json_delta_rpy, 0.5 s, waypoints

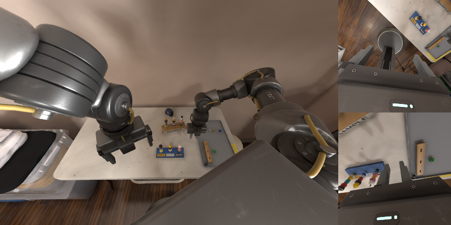R 393 -367 122, 0 1 -100, -43 -90 0, 27. L 317 -10 430, 0 0 -100, 0 -100 0, 110. Base. Camera 120 -38 779, 60 -32 -73, -47 -88 0

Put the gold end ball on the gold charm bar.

{"right": {"position": {"x": 9.3, "y": -157.3, "z": -47.2}, "rotation": {"roll": -0.2, "pitch": -0.3, "yaw": 33.2}, "grip": 0.25}, "left": {"position": {"x": 0.1, "y": 0.3, "z": 0.2}}}
